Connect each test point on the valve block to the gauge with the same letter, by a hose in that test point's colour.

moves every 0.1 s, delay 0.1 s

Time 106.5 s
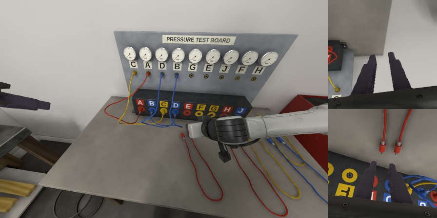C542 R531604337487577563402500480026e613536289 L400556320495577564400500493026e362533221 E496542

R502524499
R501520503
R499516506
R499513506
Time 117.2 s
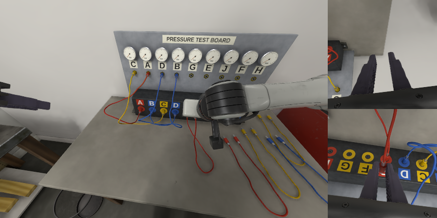C542 R534579338508577563401500512014e602527297 L400556320495577564400500493026e362533221 E496542

R526467531
R526470535
R524474538
R520481539
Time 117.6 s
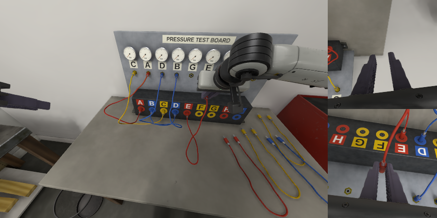C542 R545565353508577563401500513014e611523290 L400556320495577564400500493026e362533221 E496542

R516488540
R511495539
R507500537
R504502528
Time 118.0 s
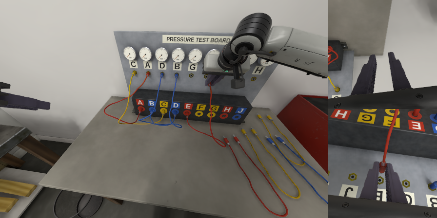C542 R551561370508577563401500513014e610523290 L400556320495577564400500493026e362533221 E496542

R503502518
R501501508
hold
hold
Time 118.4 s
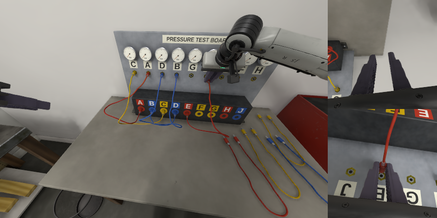C542 R552561377508577563401500513014e608523292 L400556320495577564400500493026e362533221 E496542

R500500500
R500500502500501500500
R499500505
R499499508
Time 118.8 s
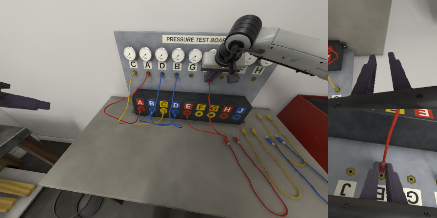C542 R552561377508577563401500514014e608523292 L400556320495577564400500493026e362533221 E496542

R500499509501500500500
R501499509
R501500509
R501500510
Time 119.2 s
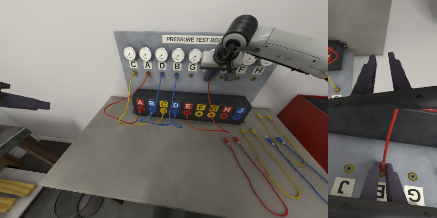C542 R552561381509577564401500514014e606523294 L400556320495577564400500493026e362533221 E496542

R502499511
R503499515
R503499517
R503499519
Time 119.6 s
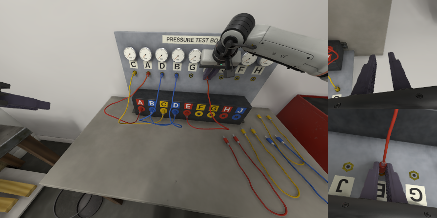C542 R553561384508578562401500513014e604523296 L400555320495577564400500493026e362533222 E496542

R504499521
R504499522
hold
hold
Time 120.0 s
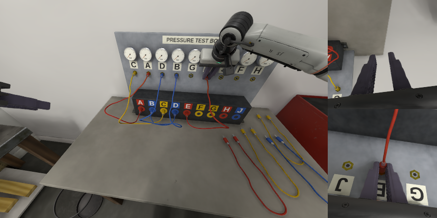C542 R553561385509579560401500513014e603523297 L400555320495576564400500493026e362534222 E496542

R502499514
R501500508
R501500503e505497496
R500500500e505497496
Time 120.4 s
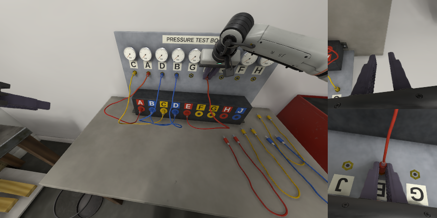C542 R553561384509578562401500514014e603523296 L400555320495577564400500493026e362533221 E496542

R500500499502500500500
hold
hold
hold
hold
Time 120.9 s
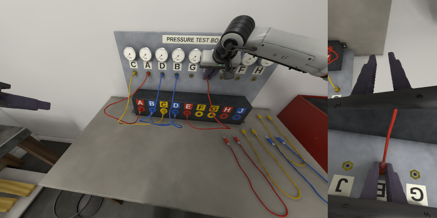C542 R553561384509576564401500514014e605523294 L400556320495577564400500493026e362533221 E496542

R500500499500500500512
hold
hold
hold
R499498497
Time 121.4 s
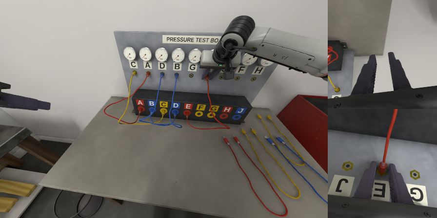C542 R553561384509576564401500514026e605523295 L400556320495577564400500493026e362533221 E496542

R499494492
R499488483
R500483472
R506484462
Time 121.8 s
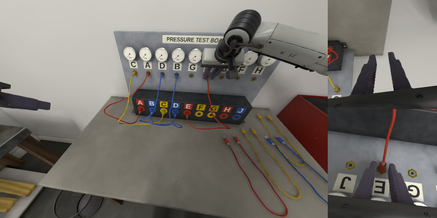C542 R553558378509576564401500514026e606521293 L400556320495577564400500493026e362533221 E496542

R516495457
R526506457499499500500
R532514459499498500500
R535520462
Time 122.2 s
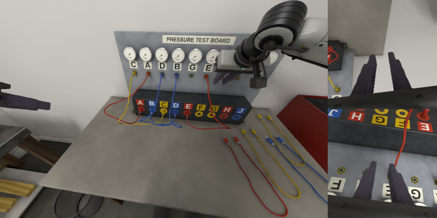C542 R561556360508576565401500513026e617522283 L400556320495577564400500493026e362533221 E496542

R535524465499499500500
R535528470499498500500
R535533475499497500500
R534536481499497500500
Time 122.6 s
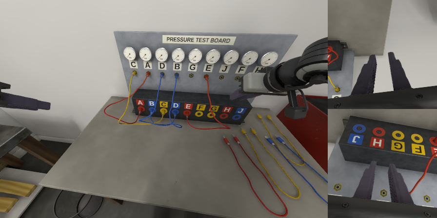C542 R576567346506576565400500510026e631530263 L400556320495577564400500493026e362533221 E496542

R533539486499497500500
R532542490499497500500
R532542491500497500500
R531541492500497500500
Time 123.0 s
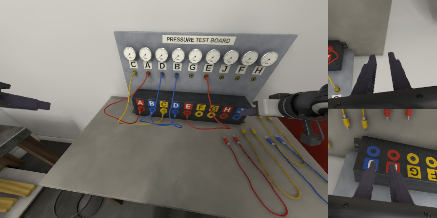C542 R591585340503577564400500505026e637535242 L400556320495577564400500493026e362533221 E496542

R530538492500497500500
R524531494500497500500e500502479
R516521496500498500500e499503488 Le500501501
R509512498
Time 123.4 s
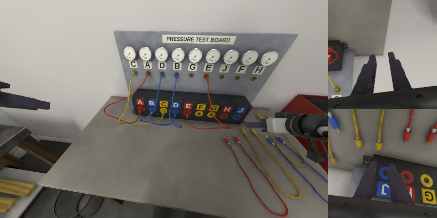C542 R602599337500576564400500500026e638535229 L400555320495577564400500493026e362533221 E496542

R504504499
R501502499
hold
hold
R500504501
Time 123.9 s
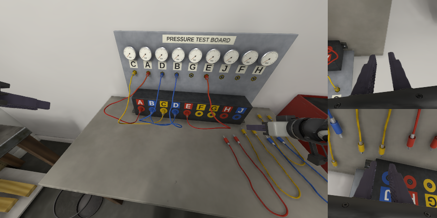C542 R604602337500576565400500500026e638536228 L400555320495577564400500493026e362533221 E496542

R501510502500499499500
R502519503
R503525504
R502524505
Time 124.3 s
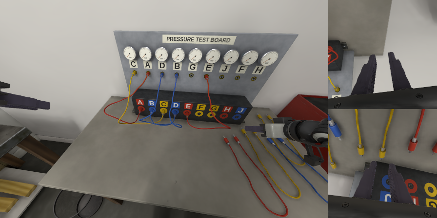C542 R604606338500576564400501499026e638536230 L400555320495577564400500493026e362533221 E496542

R501520507
R500515508
R500512506
R501508504
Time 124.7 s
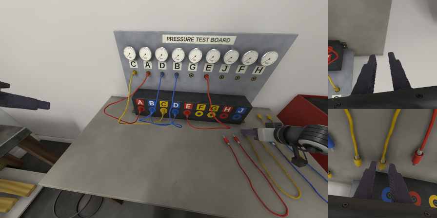C542 R605615341500576564400501499026e638537235 L400555320495577564400500493026e362533221 E496542

R500504502
R500502500
R500501500499500500474
hold
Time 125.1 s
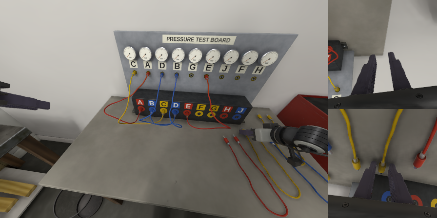C542 R605617342500576565400501499026e638537237 L400555320495577564400500493026e362533221 E496542

hold
hold
hold
hold
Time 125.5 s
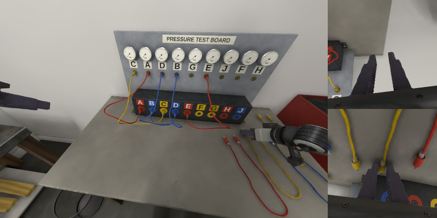C542 R605617342500577564400501499015e638537237 L400555320495577564400500493026e362533221 E496542

hold
hold
R498496501500501500500
R493489503500502500500
R484477507500503500500
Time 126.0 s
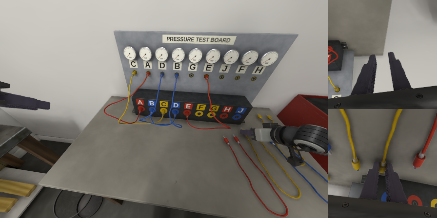C542 R605617342500577564400500499014e638537237 L400555320495577564400500493026e362533221 E496542

R475469510500504500500
R464474510500506500500
R455483510501507500500e493499544
R450491510501506500500e487498554
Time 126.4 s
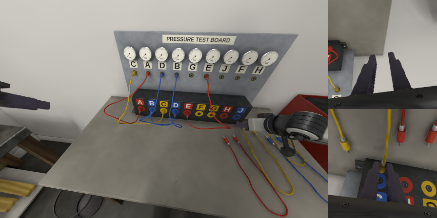C542 R594606345504577564400500506014e637537245 L400555320495577564400500493026e362533221 E496542

R450496509500504500500
R454500507500502500500
R459502506
R470502505
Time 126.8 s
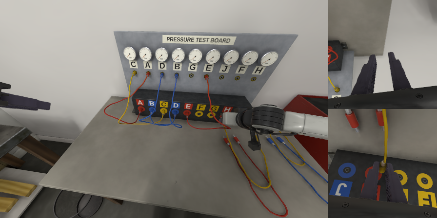C542 R573604349509577564401501513014e630537267 L400556320495577564400500493026e362533221 E496542

R481502504
R491501502500500501500
hold
hold
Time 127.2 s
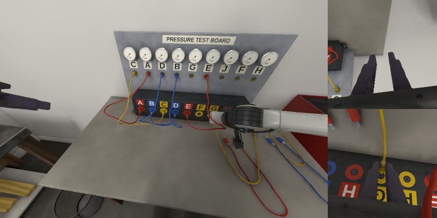C542 R563605350509577564401500513014e624538276 L400556320495577564400500493026e362533221 E496542

hold
R500499503
R501499506500501500500
R501499508
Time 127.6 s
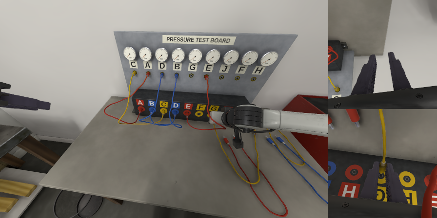C542 R563605351508577564401500513014e624538276 L400556320495577564400500493026e362533221 E496542

R501499508
R501499509
R501500509
R502499510500500499500
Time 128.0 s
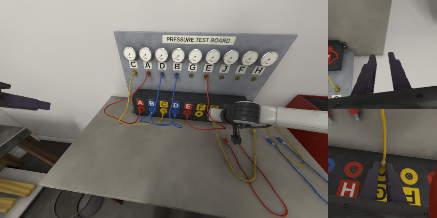C542 R564605354509577563401500514014e623538278 L400556320495577564400500493026e362533221 E496542

R503499514
R503499517
R503499517
R504499520
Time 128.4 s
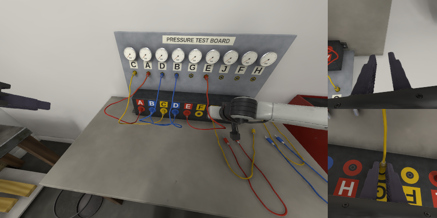C542 R564605357509578561401501514014e622538280 L400556320495577564400500493026e362533222 E496542

R504499522
R504499521
hold
hold
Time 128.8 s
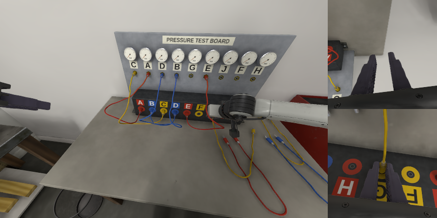C542 R564605358509579560401501514014e622538281 L400555320495576564400500493026e362534222 E496542

R503499513
R502499508
R501499503
R501499500e500498499
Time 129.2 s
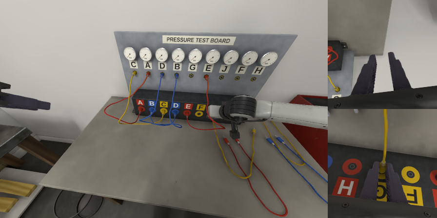C542 R564605357509578562401501514014e622538280 L400556320495577564400500493026e362533221 E496542

R500499500
R500499500
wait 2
R500499499501500500512
hold
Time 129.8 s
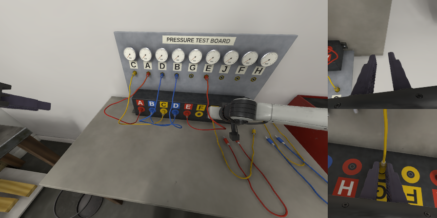C542 R564605357509577563401501513014e622538279 L400556320495577564400500493026e362533221 E496542

hold
hold
hold
hold
R500499498
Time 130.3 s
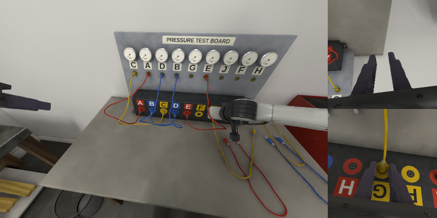C542 R564605357509577564401500514026e622538279 L400556320495577564400500493026e362534221 E496542

R500495495
R503489490
R508484485
R520484483
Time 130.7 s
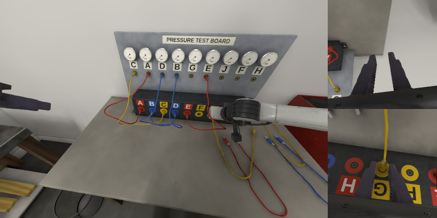C542 R564603354509577564401500514026e624537277 L400556320495577564400500493026e362534221 E496542

R534490483
R544495486
R547498490
R542492488499500500500
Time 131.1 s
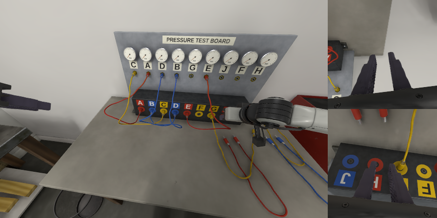C542 R578598348509577564401500514026e632536261 L400556320495577564400500493026e362534221 E496542

R532480482
R521469477498501500500
R513463475
R507463476498500500500
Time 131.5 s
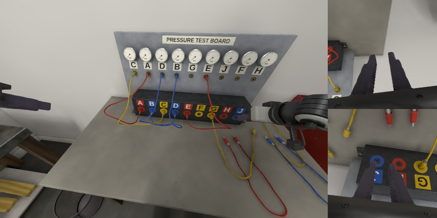C542 R592590340509577563401500514026e637536243 L400556320495577564400500493026e362534221 E496542

R505466478498500500500
R504473482498500500500e500503490
R503483488e500503495
R501491494e500502499
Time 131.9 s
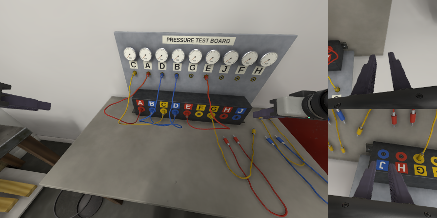C542 R595575331508579561401500514026e638536234 L400556320495577564400500493026e362533221 E496542

Re500500501
hold
R500500500
hold
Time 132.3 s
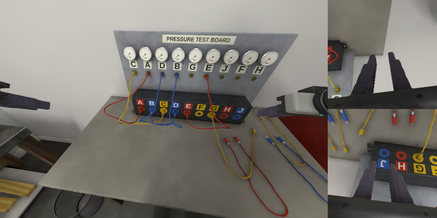C542 R595572329508579560401500514026e638536234 L400555320495577564400500493026e362533221 E496542

R502503501500502500500
R505507502500504500500
R511515505500507499500
R519525508501511499500
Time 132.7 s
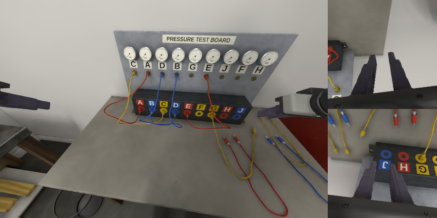C542 R597574330511579560402500518026e638536234 L400555320495577564400500493026e362533221 E496542

R524533510502515500500
R528538511503517500500
R528539512502517499500
R527538511501516499500
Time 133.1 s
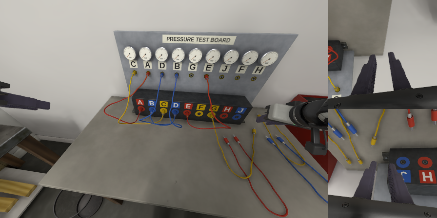C542 R608589334525577558408500540026e638536236 L400555320495577564400500493026e362533221 E496542

R522531509501512500500
R516520506501508500500
R509510503
R503504501500502500500
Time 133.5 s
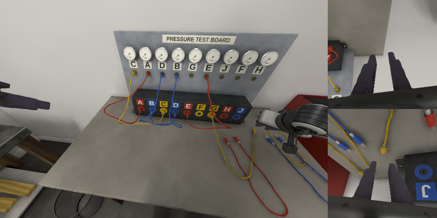C542 R616601338535577554416500554026e637537242 L400555320495577564400500493026e362533221 E496542

hold
hold
R500505501500499500500
R500511501
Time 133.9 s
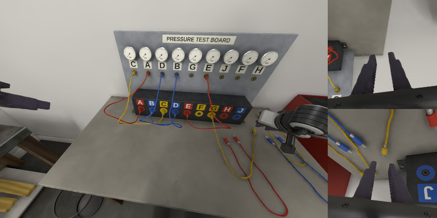C542 R617601338535577554416500555026e637537243 L400555320495577564400500493026e362533221 E496542

R500519503500499500500
R501525505500498500500
R503524506
R504520506
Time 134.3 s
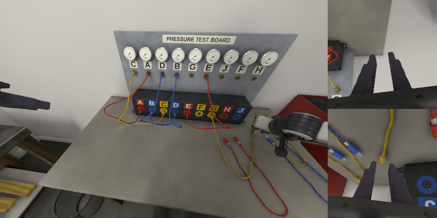C542 R617610339534577554415501553026e637537245 L400555320495577564400500493026e362533221 E496542

R503516506
R503513506
R503508503
R501505501
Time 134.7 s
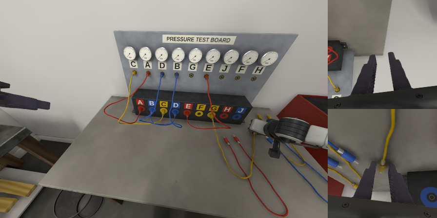C542 R619617342534577554415501553026e636539248 L400555320495577564400500493026e362533221 E496542

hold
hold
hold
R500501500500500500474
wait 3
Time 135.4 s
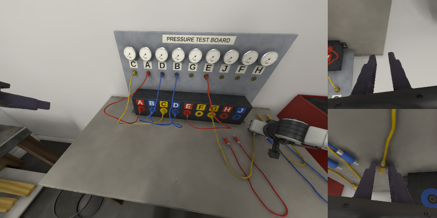C542 R619617342534576555415500553026e636539248 L400555320495577564400500493026e362533221 E496542

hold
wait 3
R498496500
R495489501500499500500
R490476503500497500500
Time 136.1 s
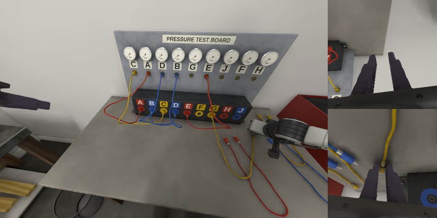C542 R618617342534577554415500553014e636539248 L400555320495577564400500493026e362533221 E496542

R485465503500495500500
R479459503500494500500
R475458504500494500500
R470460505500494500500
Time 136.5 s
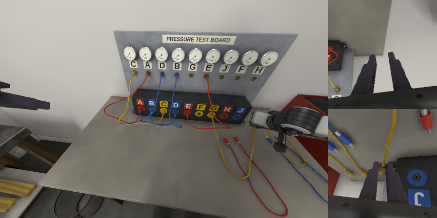C542 R612603343530577557412500547016e636537247 L400555320495577564400500493026e362533221 E496542

R465463506500494500500
R461467506500495500500
R460469506500495500500e491492531 Le501500500
R459470506500495500500e489488531
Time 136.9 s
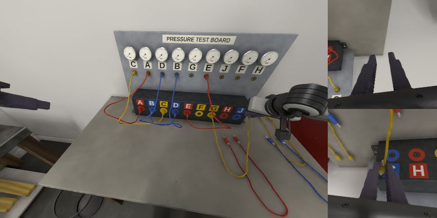C542 R597587346525577559408500539014e635536254 L400555320495577564400500493026e362533221 E496542

R459470506500495500500e486487533
R458472507500495500500e483489535
R457473508500495500500
R457475511500494500500
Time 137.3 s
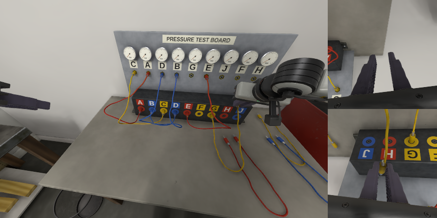C542 R579574348521577561405500532014e629531269 L400555320495577564400500493026e362533221 E496542

R456477513500494500500
R455480516500494500500
R455483519500493500500
R456486523501493500500
